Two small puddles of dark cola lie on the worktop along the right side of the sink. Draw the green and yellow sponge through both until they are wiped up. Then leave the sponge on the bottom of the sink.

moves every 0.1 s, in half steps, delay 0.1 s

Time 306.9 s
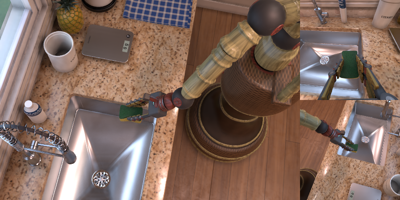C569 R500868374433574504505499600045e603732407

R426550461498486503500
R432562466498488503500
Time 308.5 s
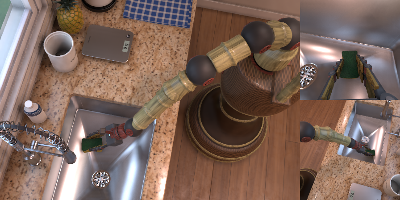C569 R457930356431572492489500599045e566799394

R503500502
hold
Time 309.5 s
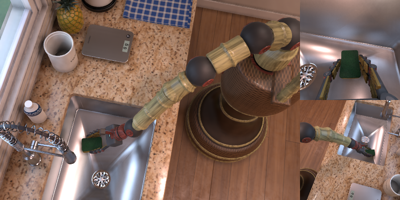C569 R457931356431572492489500599066e566801394

hold
hold
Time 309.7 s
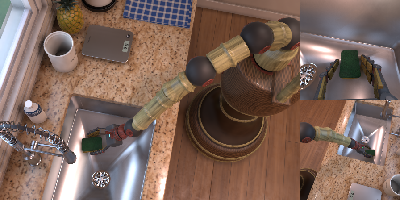C569 R457931356431572492489500599078e566801394

hold
R503490502
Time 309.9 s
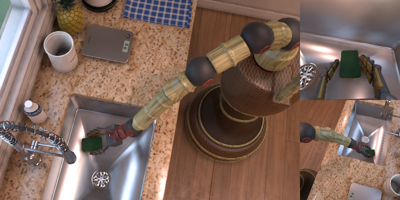C569 R457931356431572492489500599078e566800394

R507478504
R514458503
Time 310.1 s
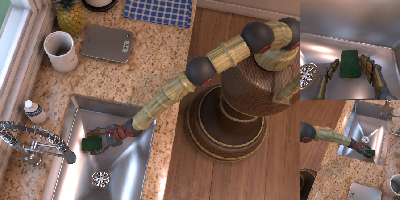C569 R457930356431572492489500599078e566800394

R525436505
R533420507
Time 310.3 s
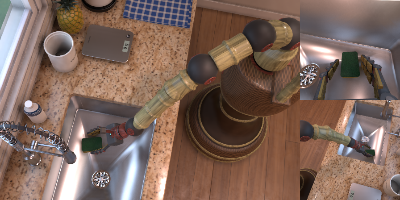C569 R459925356431572492488500599078e567796395

R539408508
R543406508
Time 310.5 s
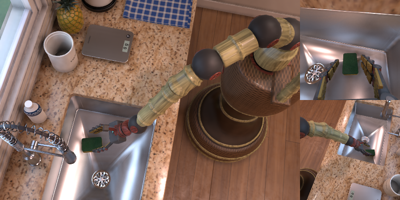C569 R461918357431572492488500599078e570788395

R548402509
R552404509
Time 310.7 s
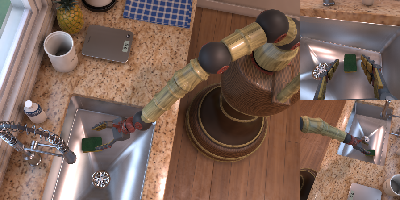C569 R467906357431572492488500599078e574778396

R552402506
R549406507
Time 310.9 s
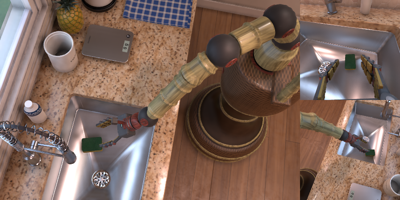C569 R472895358431572492488500599078e578768398

R543414508
R537430507
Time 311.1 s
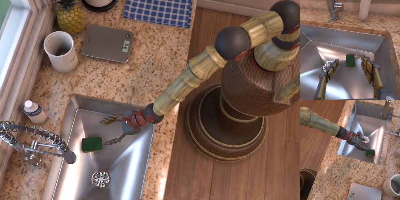C569 R477886358431572492488500599078e583758399

R527450506
R518470505
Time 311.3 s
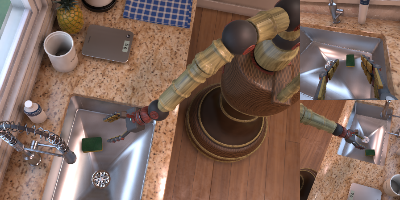C569 R481879359431572492488500599078e587751401

R508486502
hold
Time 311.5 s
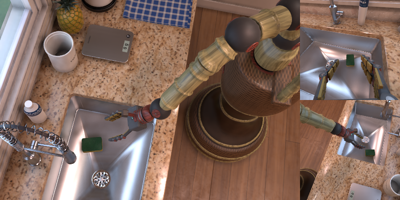C569 R482877359431572492488500599078e589748401

hold
hold
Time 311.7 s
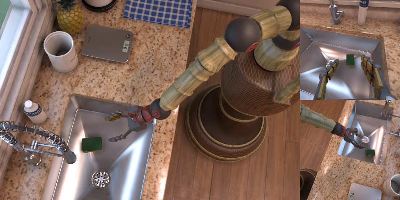C569 R482877359431572492489500599078e589748401

hold
hold
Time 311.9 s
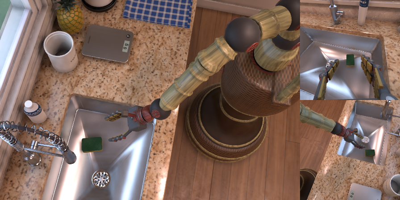C569 R482877359431572492489500599078e589747401

R504494505
hold
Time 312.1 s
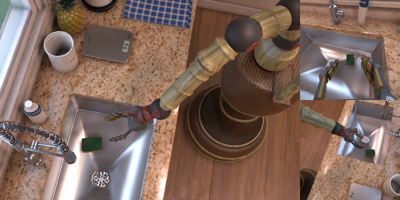C569 R482877359431572492489500599078e589747401

R503494502
hold
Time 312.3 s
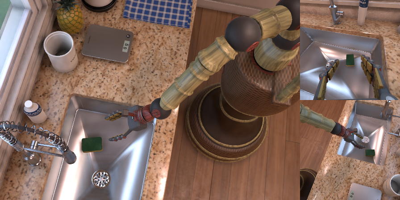C569 R482876359431572492489500599078e589747401

hold
hold
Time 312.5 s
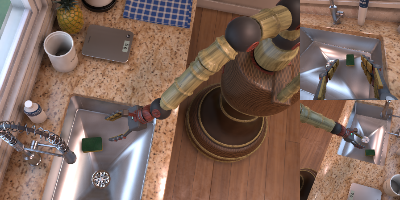C569 R482876359431572492489500599078e589747401

hold
hold
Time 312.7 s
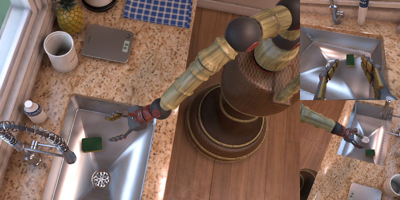C569 R482876359431572492489500599078e589747401

hold
hold
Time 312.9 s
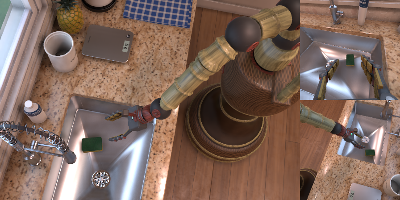C569 R482876359431572492489500599078e589747401

hold
hold
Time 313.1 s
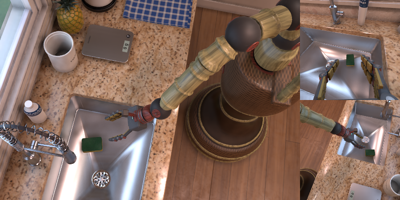C569 R482876359431572492489500599078e589747401

hold
hold
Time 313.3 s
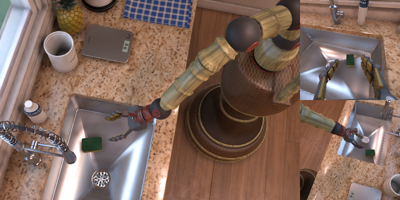C569 R482876359431572492489500599078e589747401

hold
hold
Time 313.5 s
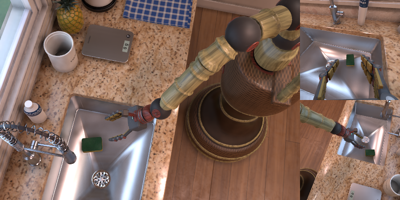C569 R482876359431572492489500599078e589747401

hold
hold
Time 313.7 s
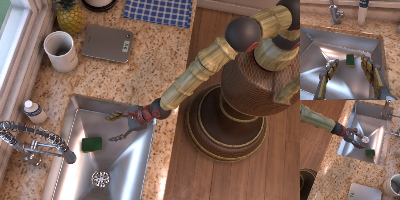C569 R482876359431572492489500599078e589747401

done
